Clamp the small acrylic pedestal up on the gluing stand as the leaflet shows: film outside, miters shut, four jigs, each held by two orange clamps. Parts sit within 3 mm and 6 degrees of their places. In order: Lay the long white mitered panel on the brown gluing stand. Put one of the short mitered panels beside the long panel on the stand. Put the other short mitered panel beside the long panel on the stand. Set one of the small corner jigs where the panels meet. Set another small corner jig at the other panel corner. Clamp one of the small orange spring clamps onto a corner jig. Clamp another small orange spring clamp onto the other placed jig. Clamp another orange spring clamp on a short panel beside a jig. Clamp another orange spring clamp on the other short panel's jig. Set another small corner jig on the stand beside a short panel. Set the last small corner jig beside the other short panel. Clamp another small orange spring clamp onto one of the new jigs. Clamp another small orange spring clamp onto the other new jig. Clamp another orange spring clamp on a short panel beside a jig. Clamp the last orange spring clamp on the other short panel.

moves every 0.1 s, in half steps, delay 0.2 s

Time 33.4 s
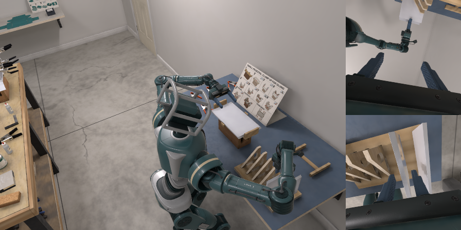C541 R606811463501600499546499411036e579748393 L552752551543524413589499545084e455747613

R500552500500500500500
R500538500
R500524500
R499512498
hold
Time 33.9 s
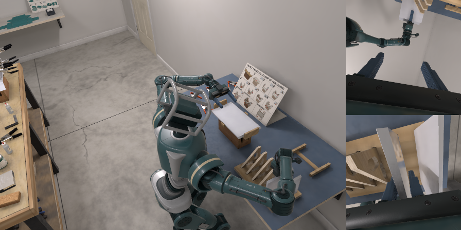C541 R606821463501600499546499411024e580752394 L552752551543524413589499545084e455747613

R500500500
R500500500500500500476
hold
hold
hold
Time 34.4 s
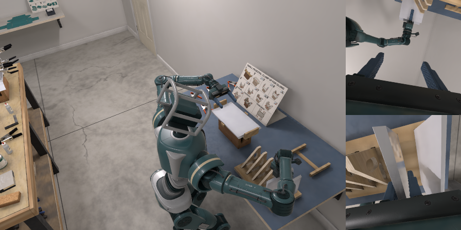C541 R606822463501600499546499411011e580752394 L552752551543524413589499545084e455747613

hold
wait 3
R502494499
R500486500
R500474500e498484501
R500468500
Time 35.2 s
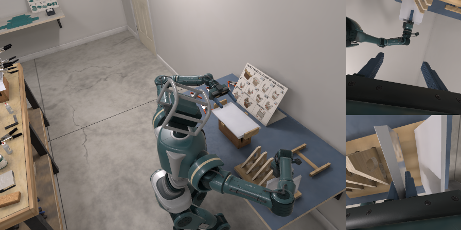C541 R606820463501600500546500411010e580752393 L553752551543524413589499545084e455748613

R500464500
R500464500
R501470502
R499480503
R498490501
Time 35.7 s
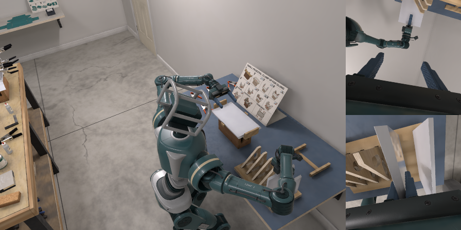C541 R606813463501600499546499411010e580749393 L553752550543524413589499545084e456748613

hold
hold
hold
R500490500 L513492490495500498500
R500476500 L531480476487500495500
R501452502 L552468460478500490500
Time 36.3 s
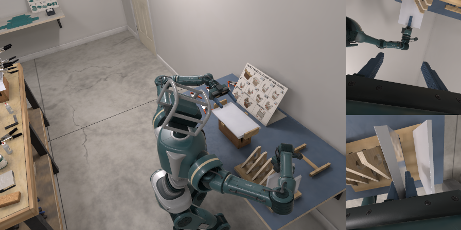C541 R606811463501600499546499411010e580748393 L554751549544522413589500545084e456748613

R499432503 L564460451472500486500
R498408505 L557464456476500489500
R497392508e497462508 L541474469483498492500
R495386513504496498500e495458509 L520486485491498495500
R490394517508490494500e493466503
